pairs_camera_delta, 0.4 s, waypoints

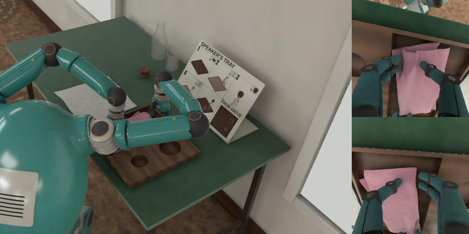R -77 24 1782, -13 73 67, 67 56 -48, 34, tips 0 -26 145, 12 25 146, -12 25 147. L -245 99 1663, -11 74 66, -69 -54 48, 40, tips 0 29 145, 12 -28 147, -12 -28 147. Base. Camera 1208, 9 -76 -64

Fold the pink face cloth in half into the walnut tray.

R: position x=-1 y=+6 z=+5 grip=+1 thumb thumb_x=+0 thumb_y=+0 thumb_z=+0 index index_x=+0 index_y=+0 index_z=+0 middle middle_x=+0 middle_y=+0 middle_z=+0 | L: position x=-1 y=+6 z=+5 rotation rx=+0.0 ry=+0.0 rz=+0.0 grip=+1 thumb thumb_x=+0 thumb_y=+0 thumb_z=+0 index index_x=+0 index_y=+0 index_z=+0 middle middle_x=+0 middle_y=+0 middle_z=+0
